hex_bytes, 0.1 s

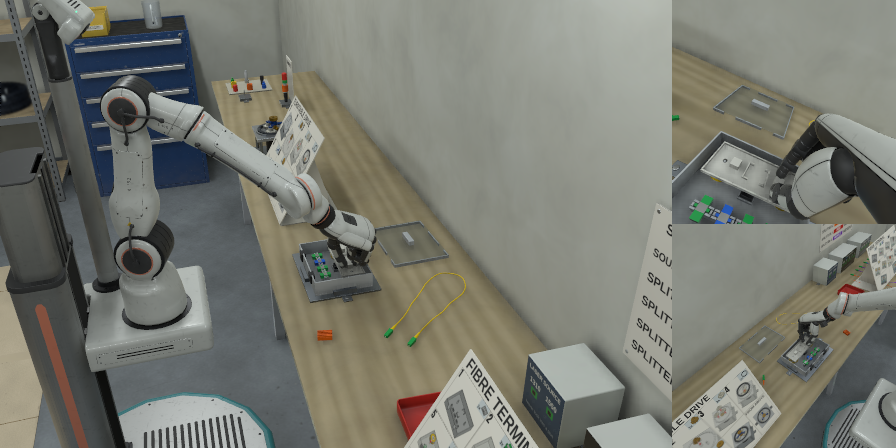R 4 896 1424, -7 97 24, 98 2 22, 0, tips 22 51 177, 23 82 178, 9 63 92, -14 60 82, -31 58 74. Base. Camera 952, -2 48 88, 100 4 0

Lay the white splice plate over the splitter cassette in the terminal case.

7FF804826800800800FFF800800800800800800800800800800800800800800800800800800
